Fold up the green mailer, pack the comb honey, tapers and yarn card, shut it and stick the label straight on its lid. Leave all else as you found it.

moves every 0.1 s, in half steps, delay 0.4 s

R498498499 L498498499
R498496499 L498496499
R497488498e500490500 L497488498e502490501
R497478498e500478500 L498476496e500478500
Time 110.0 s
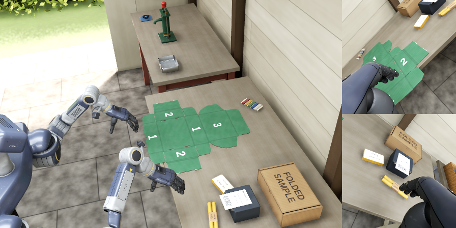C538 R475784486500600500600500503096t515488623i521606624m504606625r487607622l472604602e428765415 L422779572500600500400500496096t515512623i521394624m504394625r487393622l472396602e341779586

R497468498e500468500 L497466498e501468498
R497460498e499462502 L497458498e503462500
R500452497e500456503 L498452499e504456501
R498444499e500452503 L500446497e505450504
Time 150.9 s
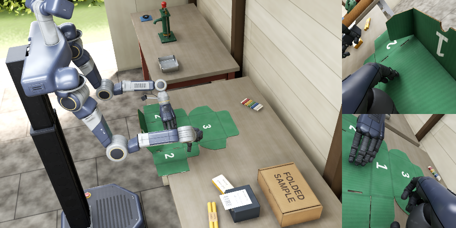C538 R502812575503599513525487596028t516517607i516577608m506544574r490540566l479539560e421770532 L468825623502600499479501598096t515512623i521396625m504392625r487393622l472396602e390773650

R498548499
R498538499500498500500 Lm500501502
R500528500
R500522500 Lm500502502
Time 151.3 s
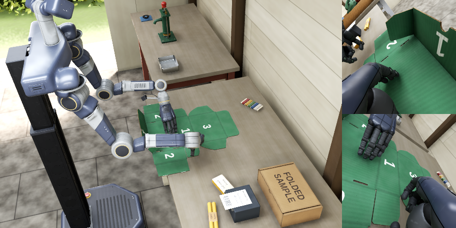C538 R503820575501599514513486598028t516517607i516577608m506544574r490540566l479539560e427767532 L468825623502600499479501598096t515512623i521396625m504393625r487393622l472396602e390773650

R499518504
R497508513
R494504521
R495498516
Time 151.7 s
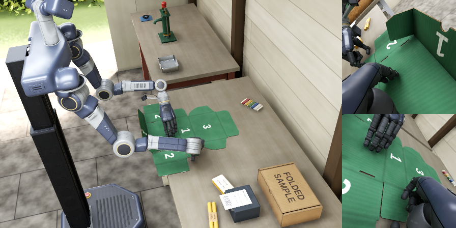C538 R503828575501599515512485598028t516517607i516577608m506544574r490540566l479539560e429766533 L468825623502600499479501598096t515512623i521396625m504393625r487393622l472396602e390773650

R497492507
R498486506t500502499
R497480507e496502492
R495474509t501503498
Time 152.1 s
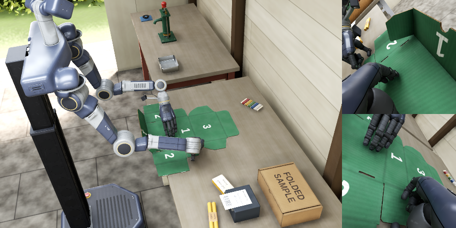C538 R503828577502599514512486598030t515516607i516577608m506544574r490540566l479539560e429766534 L468825623502600499479501598096t515512623i521396625m504393625r487393622l472396602e390773650

R494470513
R495466519
R493464525t501503498
R491464534t501503498
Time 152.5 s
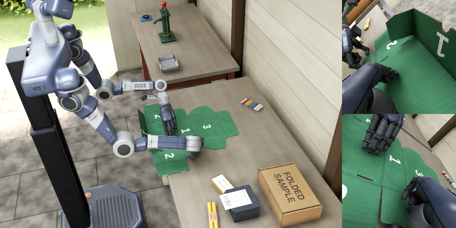C538 R503825578501599514512486598030t515515608i516577608m506544574r490540566l479539560e428766534 L468825623502600499479501598096t515512623i521396625m504394625r487393622l472396602e390773650

R489466540
R488472547 Lm501501501
R487478551
R486486553
